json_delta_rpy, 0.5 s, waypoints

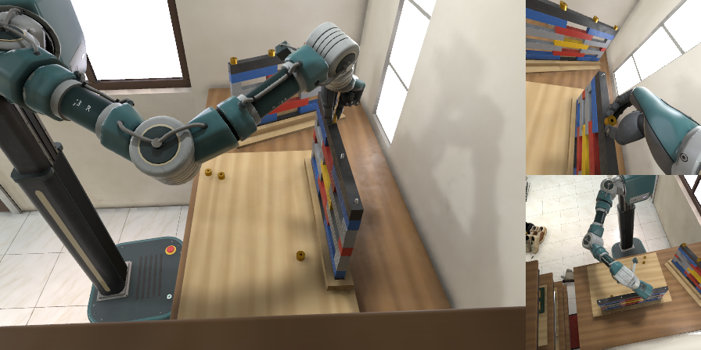R 674 -182 301, 0 -1 -100, 64 77 -1, 14, tips 14 31 124, 24 60 125, 7 61 126, -10 43 56, -22 42 51. Base. Camera 417 -797 743, 11 71 -70, 99 -17 -2

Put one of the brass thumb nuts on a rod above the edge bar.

{"arm": {"position": {"x": -0.4, "y": 1.8, "z": -1.2}, "rotation": {"roll": 0.0, "pitch": -0.5, "yaw": -57.2}, "grip": 0.00, "thumb": {"thumb_x": 2.5, "thumb_y": 10.3, "thumb_z": -2.2}, "index": {"index_x": -0.8, "index_y": -4.2, "index_z": -1.2}, "middle": {"middle_x": -0.8, "middle_y": -7.1, "middle_z": -2.6}, "ring": {"ring_x": -0.2, "ring_y": 0.3, "ring_z": -0.1}, "little": {"little_x": 0.5, "little_y": -0.2, "little_z": 0.3}}}
